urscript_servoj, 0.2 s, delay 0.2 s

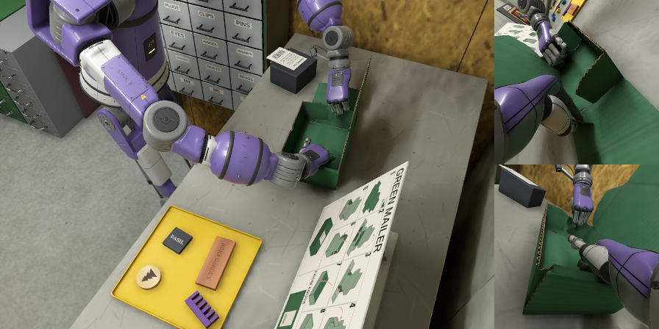R joints 75 17 -78 43 125 -50 -79, 560 -13 13, -1 27 -96, 24 93 26, 0, tips 64 96 80, 23 58 87, 5 59 92, -13 56 88. L joints 89 47 -102 76 113 -31 -72, 552 209 35, 29 10 -95, -22 97 3, 0, tips 3 -42 122, 18 -46 122, 7 -45 63, -10 -43 56. Torso joints 505. Base. Camera 799 -704 914, -35 53 -77, 87 50 -5
servoj([1.3077, 0.3038, -1.3689, 0.7427, 2.1849, -0.8703, -1.3780]) # right
rq_move(255) # right
set_thumb([0.064, 0.096, 0.080]) # right
set_index([0.023, 0.058, 0.087]) # right
set_middle([0.005, 0.059, 0.092]) # right
set_ring([-0.013, 0.056, 0.088]) # right
servoj([1.5512, 0.8281, -1.7844, 1.3302, 1.9707, -0.5391, -1.2619]) # left
rq_move(255) # left
set_thumb([0.003, -0.042, 0.122]) # left
set_index([0.018, -0.046, 0.122]) # left
set_middle([0.007, -0.045, 0.063]) # left
set_ring([-0.010, -0.043, 0.056]) # left
set_torso([0.505])
set_base([0.000, 0.000, 0.0000])

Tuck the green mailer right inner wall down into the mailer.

servoj([1.3133, 0.3255, -1.3696, 0.7837, 2.1778, -0.8648, -1.3521]) # right
set_thumb([0.065, 0.096, 0.080]) # right
set_index([0.023, 0.062, 0.093]) # right
set_middle([0.005, 0.063, 0.098]) # right
set_ring([-0.014, 0.061, 0.094]) # right
servoj([1.5452, 0.8158, -1.7961, 1.3170, 1.9564, -0.5321, -1.2559]) # left
rq_move(254) # left
set_thumb([0.018, -0.073, 0.107]) # left
set_index([0.024, -0.018, 0.102]) # left
